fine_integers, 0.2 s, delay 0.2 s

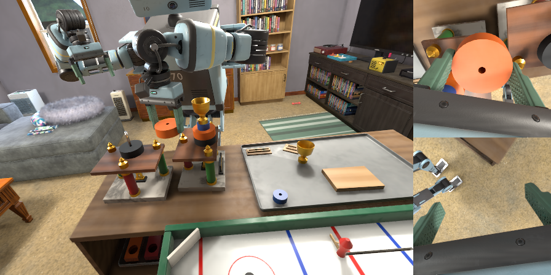R 362 -266 1140, 12 22 -97, 88 -47 0, 110. L 591 119 1050, 0 0 -100, -18 -98 0, 71. Base. Camera 1039 363 1301, -82 -25 -52, -23 97 -10
36159,-26621,113963,-25641,-15416,-3361,11000,59122,11858,105033,31257,-2847,-21,7148,0,0,0

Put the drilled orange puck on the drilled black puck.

36164,-26619,113989,-25634,-15417,-3374,11000,58667,1910,105312,30973,-5366,8,6876,4,-9,0
